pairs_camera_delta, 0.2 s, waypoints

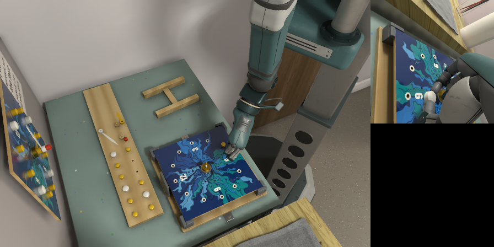R 130 81 905, -26 55 80, -30 74 -60, 6, tips 17 32 106, 18 62 107, 6 44 68. Base. Camera 840, -1 -60 -80

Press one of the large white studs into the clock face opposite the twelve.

position x=+14 y=+8 z=+9 rotation rx=+0.0 ry=-0.9 rz=-1.2 grip=-3 thumb thumb_x=+0 thumb_y=+2 thumb_z=-1 index index_x=+0 index_y=-2 index_z=-1 middle middle_x=+0 middle_y=+0 middle_z=+0 | base forward=+0 left=+0 turn_left=+0.0
